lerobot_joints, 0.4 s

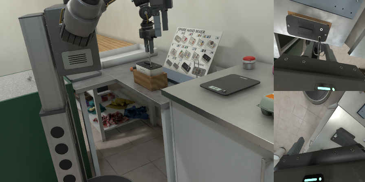R joints 152 37 -122 130 -66 42 -155, 380 -259 399, 0 0 -100, 46 89 0, 110. L joints 115 29 -111 131 -70 12 29, 410 193 222, 0 0 -100, 33 -95 0, 38. Torso joints 776. Base. Camera 133 -1268 568, 11 93 -36, 98 -17 -12
{"right_j1.pos": 152.0, "right_j2.pos": 36.8, "right_j3.pos": -122.2, "right_j4.pos": 130.0, "right_j5.pos": -66.2, "right_j6.pos": 41.8, "right_j7.pos": -154.8, "right_grip.pos": 100, "left_j1.pos": 115.3, "left_j2.pos": 28.8, "left_j3.pos": -110.7, "left_j4.pos": 130.8, "left_j5.pos": -69.7, "left_j6.pos": 11.8, "left_j7.pos": 29.0, "left_grip.pos": 34, "t1.pos": 775.9, "forward.pos": 0.0, "left.pos": 0.0, "turn_left.pos": 0.0}

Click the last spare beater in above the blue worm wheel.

{"right_j1.pos": 151.9, "right_j2.pos": 36.8, "right_j3.pos": -122.2, "right_j4.pos": 129.9, "right_j5.pos": -66.2, "right_j6.pos": 41.8, "right_j7.pos": -154.9, "right_grip.pos": 100, "left_j1.pos": 123.2, "left_j2.pos": 29.5, "left_j3.pos": -108.3, "left_j4.pos": 129.2, "left_j5.pos": -70.9, "left_j6.pos": 21.5, "left_j7.pos": 27.8, "left_grip.pos": 34, "t1.pos": 775.9, "forward.pos": 0.1, "left.pos": 0.0, "turn_left.pos": 0.0}
